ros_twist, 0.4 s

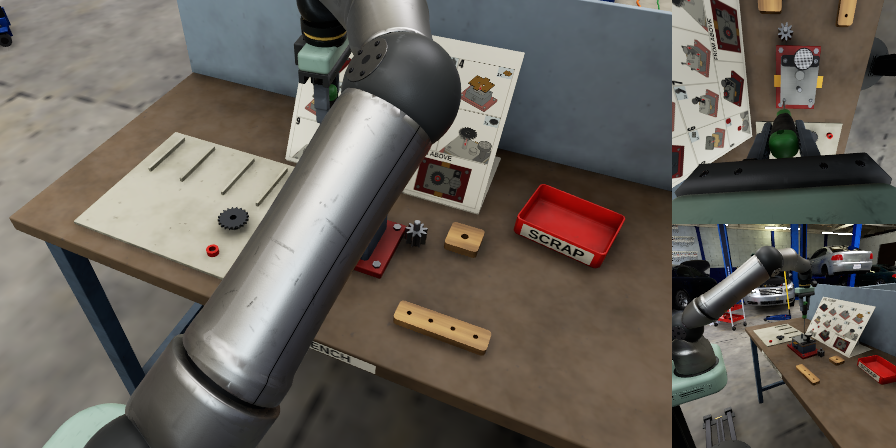R 637 128 245, 0 0 -100, -99 -11 0, 33. Camera -47 -217 741, 64 31 -70, 43 -90 -1

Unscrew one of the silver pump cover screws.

twist: {linear: {x: -0.001, y: -0.001, z: -0.001}, angular: {x: 0.00, y: 0.01, z: -2.14}}
gripper: {position: 0.000}
